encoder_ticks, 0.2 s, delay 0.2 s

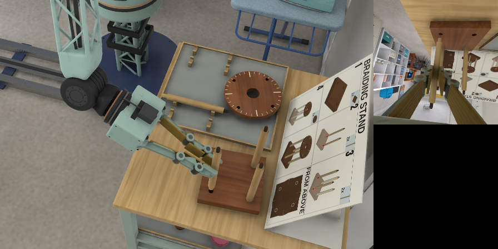R joints -17 55 104 105 61 -158, 803 540 152, 11 92 -38, -99 12 0, 16. Torso joints 156. Camera 1318 610 1092, -54 -14 -83, -29 96 3
1851,2672,3230,3237,2740,252,16,156

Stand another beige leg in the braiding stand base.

1850,2681,3226,3240,2740,247,0,156
